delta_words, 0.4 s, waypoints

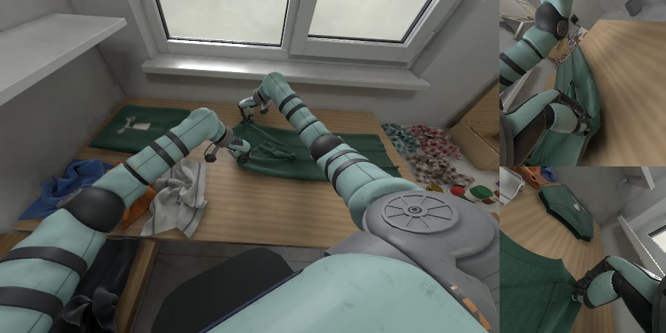R 3 465 591, 0 100 5, -91 -2 41, 0, tips 12 29 105, 18 39 104, 3 39 106. L -9 465 363, 0 100 5, -97 1 -22, 0, tips 13 -35 105, 18 -46 105, 3 -43 106. Base. Head -26 49. Camera 1383, 4 81 59, 100 -4 0

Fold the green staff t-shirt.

R up 78 away 1 tipaway 3 ccw 3t506540477i496476484m502486491 L up 77 near 1 tipaway 3 cw 2 open 1t505458474i498524487m501515492 B500500501
